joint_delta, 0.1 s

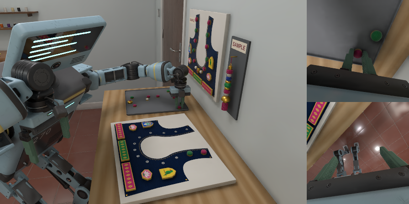R joints 151 51 -76 125 -55 107 -99, 357 -213 219, 0 0 -100, 0 -100 0, 110. L joints 116 69 -74 78 -95 96 -52, 538 536 18, 0 0 -100, 87 50 0, 22. Torso joints 275. Base. Camera 811 -576 590, -33 84 -43, 93 36 -1

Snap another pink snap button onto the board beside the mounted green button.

L504498502499500506501478 B500500500
